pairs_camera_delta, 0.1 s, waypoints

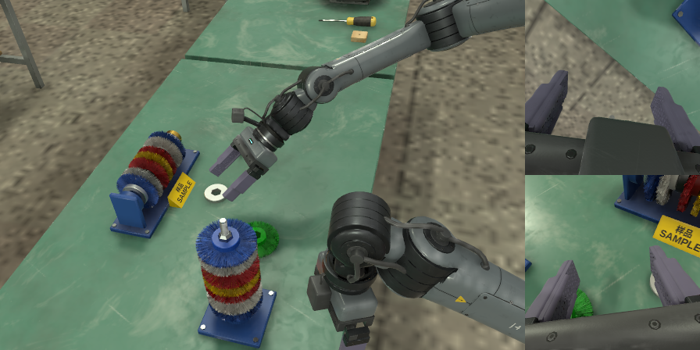R -83 14 1098, -70 69 21, -39 -60 70, 77. L 102 221 731, -6 76 65, -23 -64 73, 94. Base. Camera 850, -6 -74 -67

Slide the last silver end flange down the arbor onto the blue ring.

R: position x=-17 y=-6 z=+75 rotation rx=+0.4 ry=+6.4 rz=+5.9 | L: position x=+0 y=+0 z=+0 | base forward=+0 left=+0 turn_left=+0.0
